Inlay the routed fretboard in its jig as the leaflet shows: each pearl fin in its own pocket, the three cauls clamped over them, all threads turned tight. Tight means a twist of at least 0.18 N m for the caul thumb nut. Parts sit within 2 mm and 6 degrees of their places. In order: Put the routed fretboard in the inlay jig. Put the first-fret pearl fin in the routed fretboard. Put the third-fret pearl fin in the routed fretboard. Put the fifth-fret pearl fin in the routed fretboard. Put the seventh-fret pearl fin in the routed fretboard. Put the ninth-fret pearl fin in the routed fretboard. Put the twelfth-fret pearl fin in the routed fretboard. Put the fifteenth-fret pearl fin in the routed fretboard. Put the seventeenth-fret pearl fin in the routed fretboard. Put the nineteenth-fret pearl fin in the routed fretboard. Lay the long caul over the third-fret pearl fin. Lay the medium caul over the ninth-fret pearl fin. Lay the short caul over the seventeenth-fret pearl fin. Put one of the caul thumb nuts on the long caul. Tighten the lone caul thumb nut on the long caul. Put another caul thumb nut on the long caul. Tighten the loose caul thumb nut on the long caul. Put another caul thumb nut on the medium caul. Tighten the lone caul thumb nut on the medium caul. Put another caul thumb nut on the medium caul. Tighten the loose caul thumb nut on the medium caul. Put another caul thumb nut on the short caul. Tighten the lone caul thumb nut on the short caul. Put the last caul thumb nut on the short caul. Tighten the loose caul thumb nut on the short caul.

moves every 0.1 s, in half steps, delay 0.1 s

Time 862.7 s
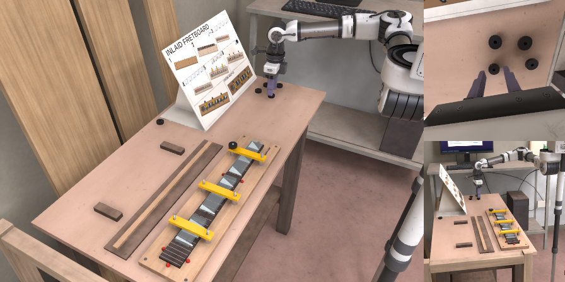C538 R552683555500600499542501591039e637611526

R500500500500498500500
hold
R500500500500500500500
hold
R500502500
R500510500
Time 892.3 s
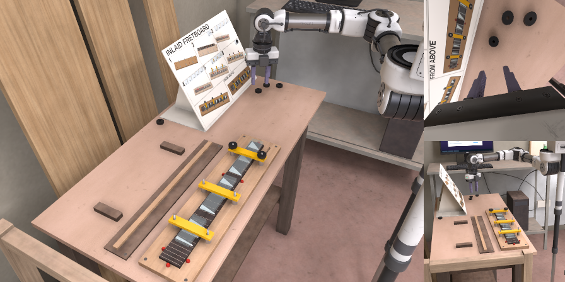C538 R540672554500600499599501512038e628611529

R503556560502486501500
R499546523502490501500
R496526505
hold
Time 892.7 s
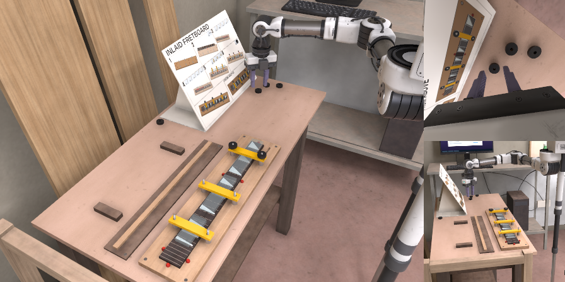C538 R541682564500600499598500521038e624617530

hold
hold
hold
R501512498
R501522498
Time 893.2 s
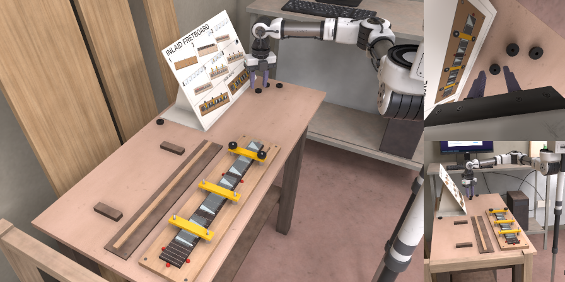C538 R541683564500600499598500521038e624618530

R501528498
R500524500
R500516500
hold
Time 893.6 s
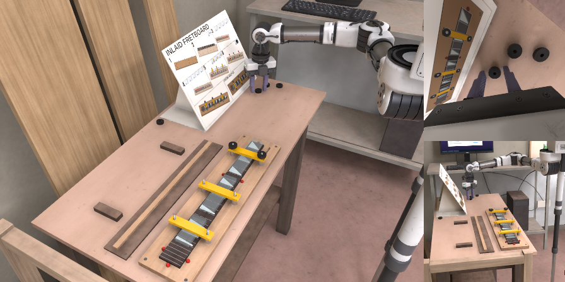C538 R541688564500600499598500520038e624620530

hold
hold
R500500500500500500461
hold
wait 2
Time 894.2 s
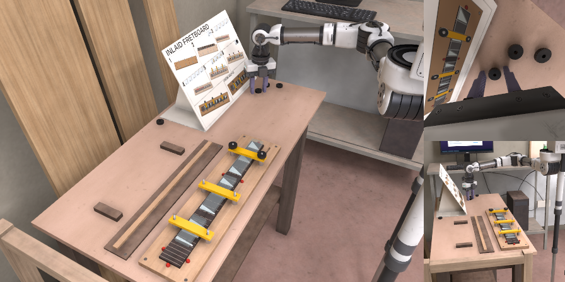C538 R541689564500600500598500521032e624620530

hold
hold
R500490500500496500500
R501476498500490500500
R495456487500464500500
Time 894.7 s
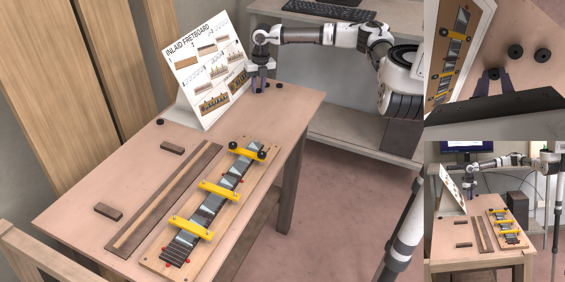C538 R541688564500600499598500522023e624620530

R487436469500424500500
R476432443500396500500
R467444417500388500500e494478500
R461462402498388499500e487488501
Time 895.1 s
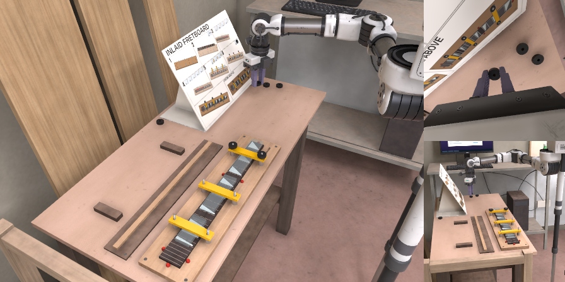C538 R538676557500600500575500566023e624614529

R458478396498388499500e480494502
R457488394500388500500e472502504
R456496391500388500500
R458500392498388499500
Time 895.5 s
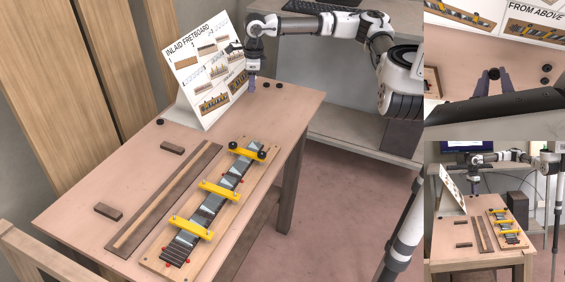C538 R530670535500600500501500600023e620612530

R458500392498388499500
R455500393498388499500
R455500393500388500500
R457500394500388500500
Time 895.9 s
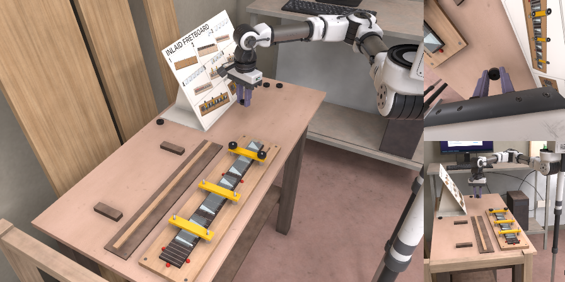C538 R521670511500600500426500567023e609613530

R457500394498388499500
R457500394498388499500
R457500394500388500500e413510481
R455500393500388500500
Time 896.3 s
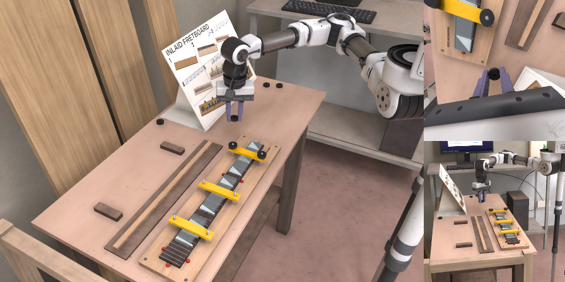C538 R512670488500600500401500489023e593613528

R455500393498388499500
R457500394498388499500
R458502392500386500500
R455500393499388502500
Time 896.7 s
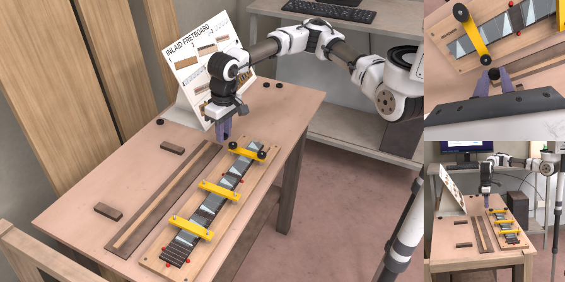C538 R503670464501600500443500418023e573615521

R455500393498388499500
R458500396500388500500
R461500402499388502500
R467502422499406502500
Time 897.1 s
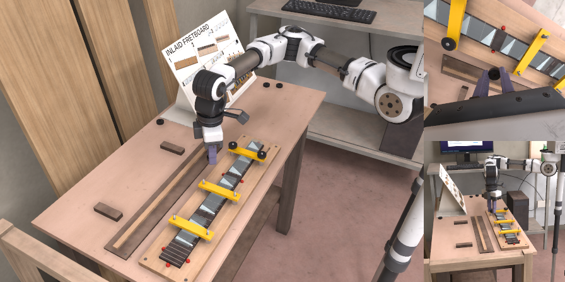C538 R494670441501600500523500403023e553615509

R479508450500438500500
R491508475500468500500
R496504490500486500500
R499502497500494500500
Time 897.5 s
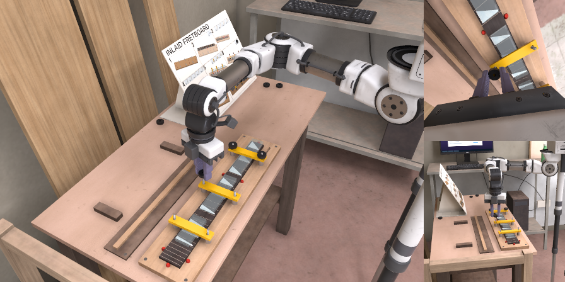C538 R489671428500600500568500426023e545616500

hold
R500500500
hold
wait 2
R502506501
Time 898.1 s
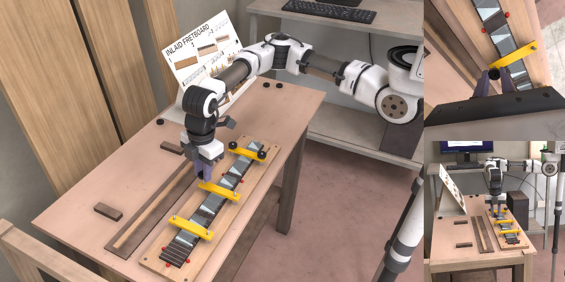C538 R489671428500600500570500428023e544616499

R502514501498500499500
R499516502
R499516502
R500518500
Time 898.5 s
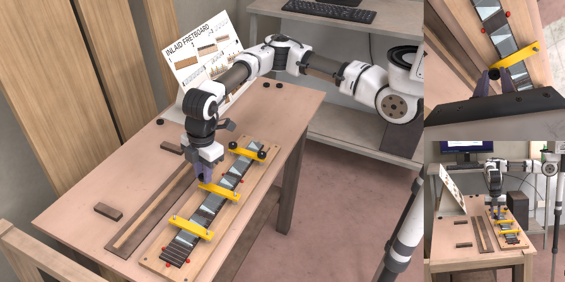C538 R489674428501600499570499428023e544617500

R500520500500508500500
R500512500500550500500e501510503
R500504500500594500500e500508500
R500504500500616500500
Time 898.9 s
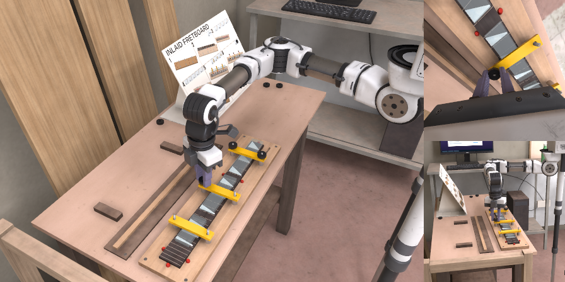C538 R489677428501600499549499413023e545619500

R500504500500620500500
R500504500500620500500
R500504500500620500500
R500504500500620500500e498504499
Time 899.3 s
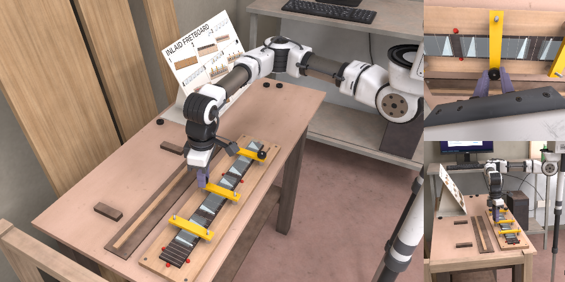C538 R489677428500600499464499407023e545619500

R500504500500620500500
R500504500501620498500
R500504500501620498500
R500504500500620500500e498504499
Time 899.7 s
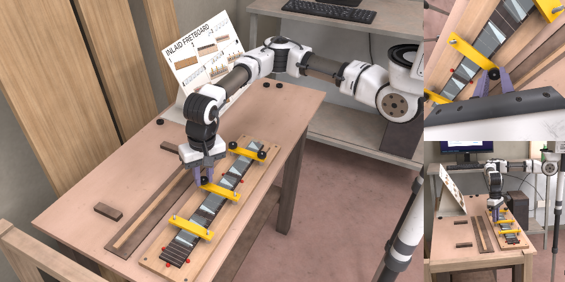C538 R489677428500600499405500470023e545619500

R500502500500620500500
R500502500500620500500
R500502500501620498500
R500502500501620498500
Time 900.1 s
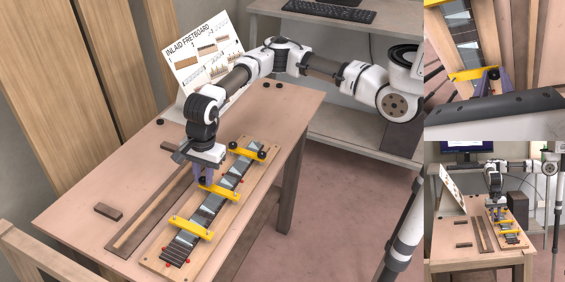C538 R489677428500600499417500556023e545619500

R500502500500620500500e498506499
R500502500500620500500
R500502500500620500500
R500502500500620500500
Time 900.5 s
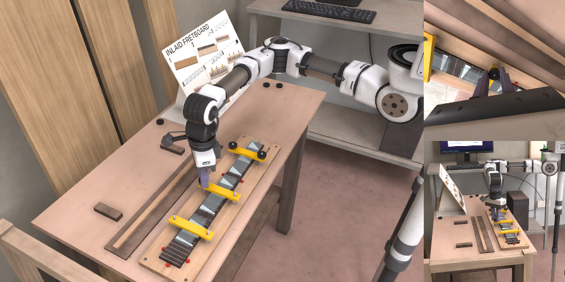C538 R489677428500600499491501600023e545619500

R500502500500620500500
R500502500500618500500
R500502500500618500500
R500502500500620500500
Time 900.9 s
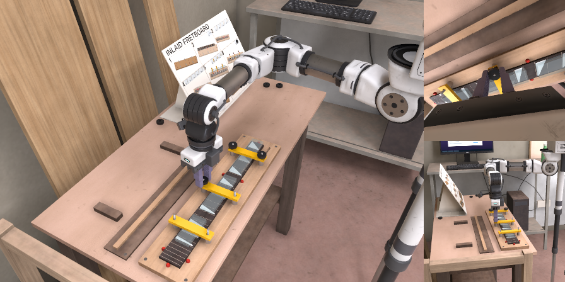C538 R489677428500600499572500570023e545618500

R500502500500620500500e500504500
R500502500500620500500
R500502500500612500500
R500502500500570500500
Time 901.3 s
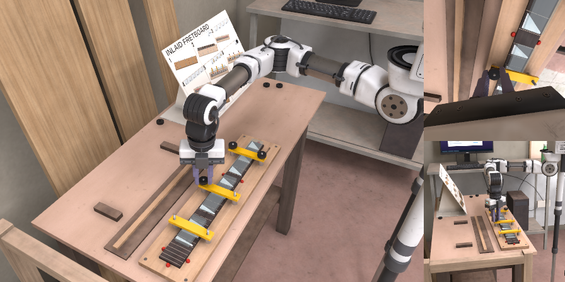C538 R489677428500600500599500488023e545618500

R500502500500526500500
hold
hold
R500502500500496500510
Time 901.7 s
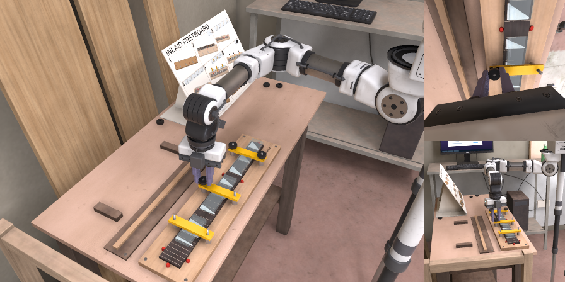C538 R489677428500600500594500467023e545618500

R500502500500488500509
R500502500500474500500
R500502500500454500500
R500502500500422500500
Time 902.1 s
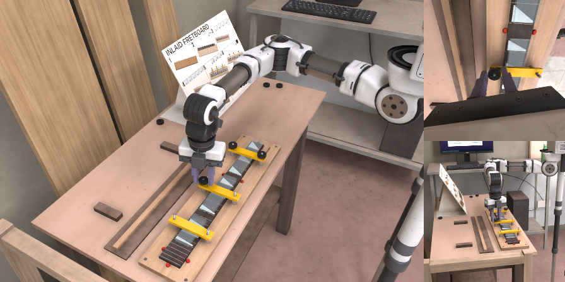C538 R489677428500600500598500480032e545618500

R500500500500396500500
R500500500500384500500e498510499
R500500500500380500500
R500500500500378500500
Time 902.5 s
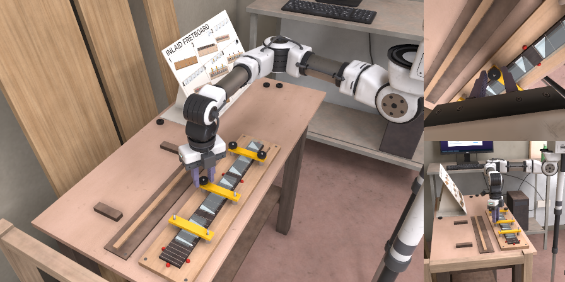C538 R489677428501600500584500554032e545619500

R500500500500380500500
R500498500500380500500
R500500500500380500500
R500500500500380500500e500506500
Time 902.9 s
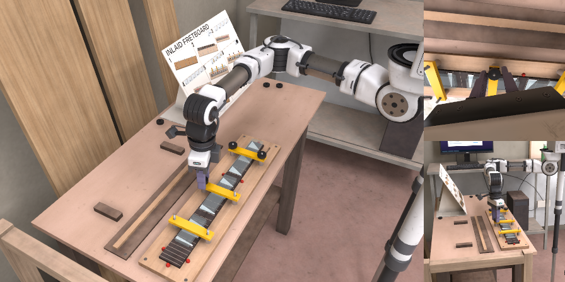C538 R489677428500600500510500600032e545618500

R500500500500380500500
R500500500498380499500
R498498499498380499500
R500500500500380500500
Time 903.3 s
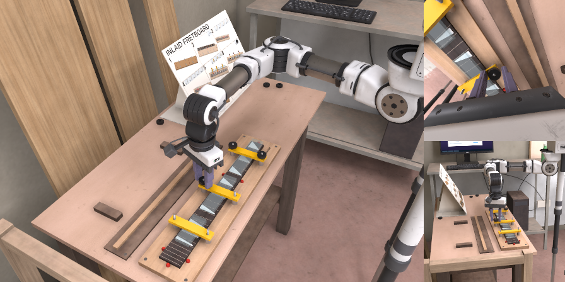C538 R489677428501600499428501570032e545619500

R500500500500380500500
R500500500500380500500e499508502
R500500500500380500500
R500500500500380500500
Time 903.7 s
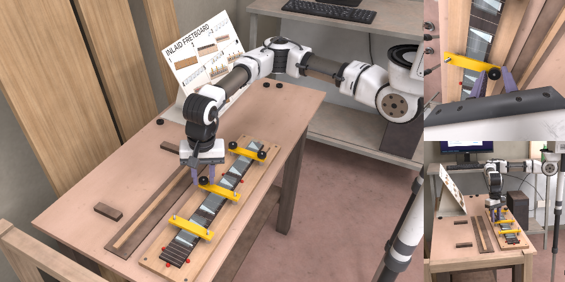C538 R489677428501600499401501487032e544619500

R500500500500380500500
R500500500500380500500
R500500500500380500500
R500500500498380499500
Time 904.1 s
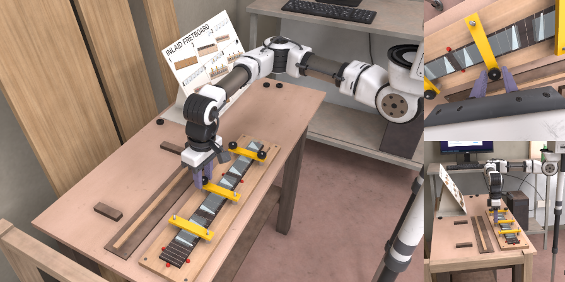C538 R489677428500600500448500415032e544619500

R500500500500378500500e498506499
R500500500500380500500
R500500500500388500500
R500500500500430500500
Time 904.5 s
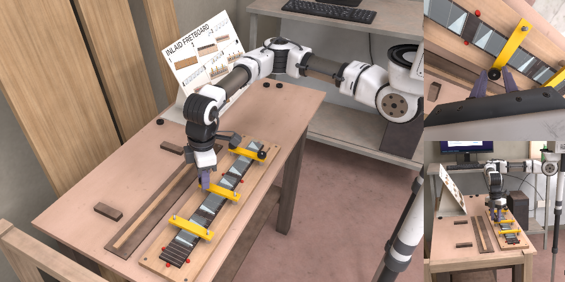C538 R489677428501600499534499406032e545620500

R500500500500474500500
hold
hold
R500500500500504500482
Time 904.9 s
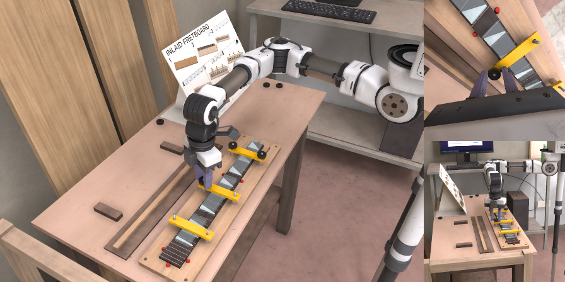C538 R489677428500600499553499415032e545619500

R500500500500510500500
R500500500500526500500
R500500500500544500500
R500500500500576500500
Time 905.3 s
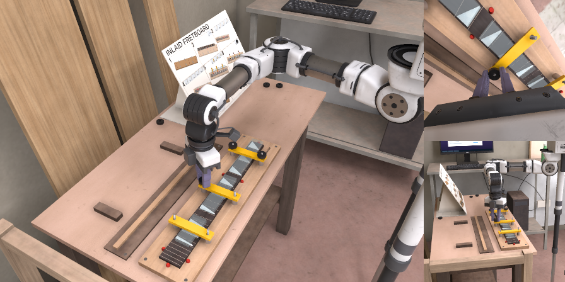C538 R489677428500600499541499409023e545619500

R500500500500604500500e498504499
R500500500500618500500
R500500500500620500500
R500500500500620500500
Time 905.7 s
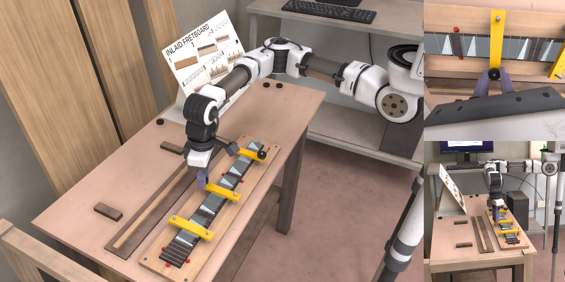C538 R489677428500600499466499406023e545620500

R500500500500620500500
R500500500500620500500e498504499
R500500500500620500500
R500500500500620500500
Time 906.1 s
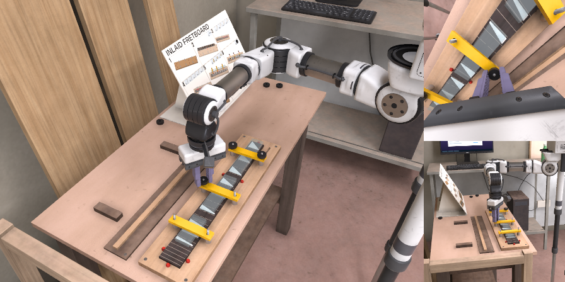C538 R489677428500600499405500468023e545619500

R500500500500622500500
R500500500500622500500
R500500500500620500500
R500500500500620500500e498506499
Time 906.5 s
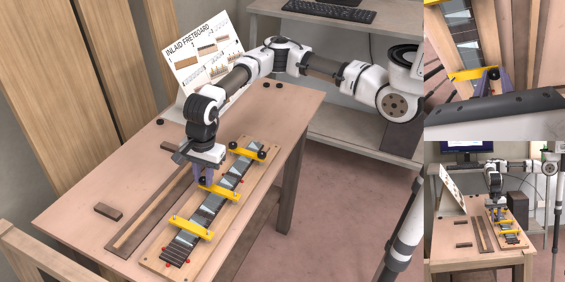C538 R489677428500600499416501554023e545619500

R500500500500620500500
R500500500500620500500
R500500500500620500500
R500500500500620500500
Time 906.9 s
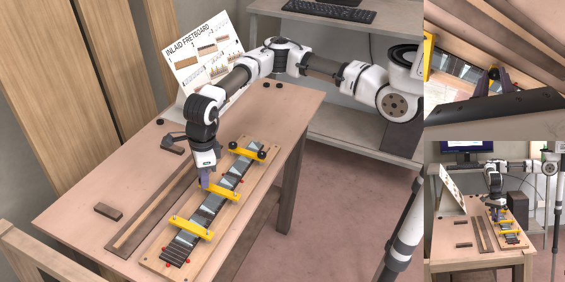C538 R489677428500600499490501600023e545619500

R500500500500620500500
R500500500500620500500
R500500500500620500500e500502500
R500500500500620500500
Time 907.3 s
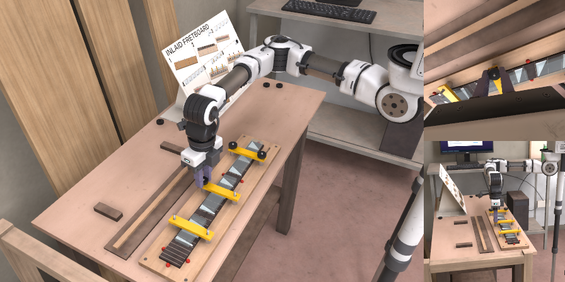C538 R489677428500600499572500570023e545618500

R500500500500622500500
R500500500500622500500
R500500500500612500500e500500500
R500500500500570500500
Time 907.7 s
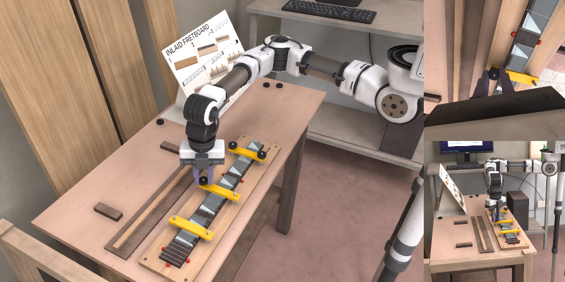C538 R489677428500600500599500488023e545618500

R500500500500526500500
hold
hold
R500500500500496500510
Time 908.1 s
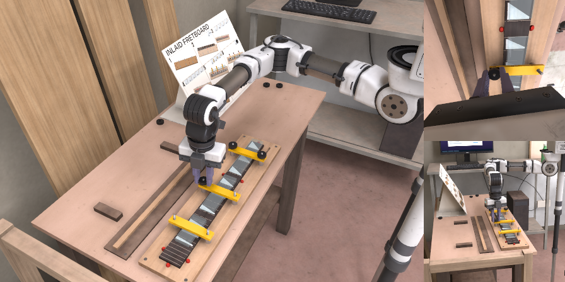C538 R489677428500600500594500467023e545618500

R500500500500490500509
R500500500500474500500
R500500500500456500500
R500500500500424500500
